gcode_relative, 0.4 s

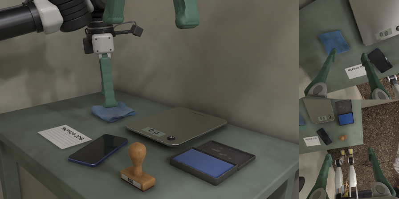R 493 -142 283, 0 0 -100, 0 -100 0, 124. L 661 172 79, 9 -1 -100, -54 -84 -4, 86. Camera 206 -439 292, 67 68 -29, 71 -70 0

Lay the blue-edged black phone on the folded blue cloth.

T1 G91 G1 X-0.6 Y-3.3 Z0.2
T2 G91 G1 X-40.2 Y-45.4 Z3.0 A-3.6 B-6.4 C26.6 S86.5
